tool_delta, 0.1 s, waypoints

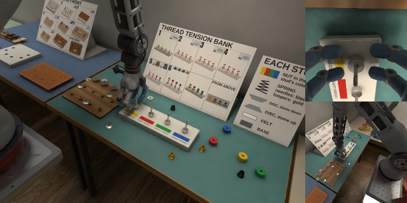R -48 529 655, 0 100 0, 54 1 84, 35, tips 18 -25 131, 18 26 131, -18 26 131, -18 -26 131. Base. Camera 575, 4 62 79, 100 -6 0

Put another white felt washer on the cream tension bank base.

R500500488500500500501t500500501i500499500m500500500r500500500 B500499500
